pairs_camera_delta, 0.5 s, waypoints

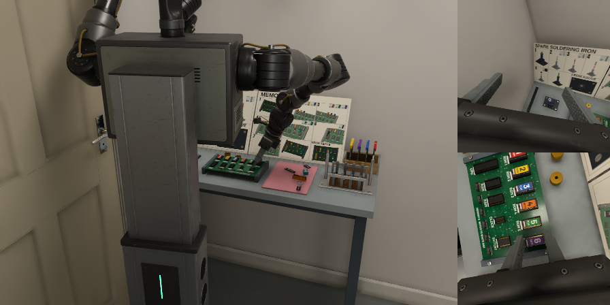R 127 20 1733, -40 77 50, 36 -37 86, 35. L -189 -407 1618, -16 25 96, 91 42 4, 110. Base. Camera 749, -1 -92 -39

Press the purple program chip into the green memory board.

R: position x=+0 y=+7 z=+3 rotation rx=+0.0 ry=+0.1 rz=+0.0 grip=-10 | L: position x=+0 y=+0 z=+0 rotation rx=-0.1 ry=-0.1 rz=+0.0 | base forward=+0 left=+0 turn_left=+0.0
